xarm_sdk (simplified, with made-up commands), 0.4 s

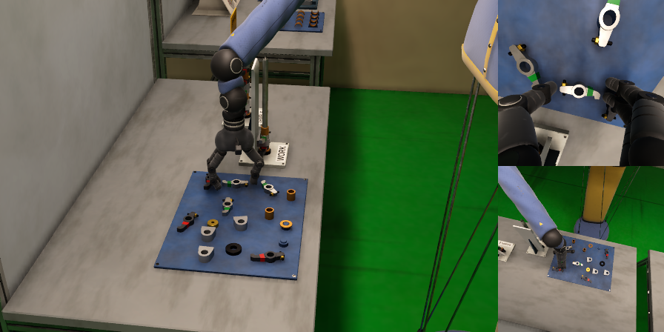R 728 -289 28, -1 0 -100, 99 12 -1, 85, tips 0 -55 177, 15 53 178, -15 53 178. Base. Camera 666 1321 1022, 1 -86 -51, -100 -1 0
arm.set_servo_cartesian([727.8, -289.0, 27.8, -179.7, 0.1, 97.0])
arm.set_gripper_position(474)
arm.move_thumb(0.0, -54.6, 176.8)
arm.move_index(15.2, 53.0, 178.3)
arm.move_middle(-15.2, 52.8, 178.0)
base.move(0.0, 0.0, 0.0)

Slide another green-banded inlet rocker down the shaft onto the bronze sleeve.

arm.set_servo_cartesian([727.5, -289.1, 25.9, -179.9, 0.1, 97.0])
arm.set_gripper_position(477)
arm.move_index(15.2, 53.5, 178.2)
arm.move_middle(-15.2, 53.4, 177.9)
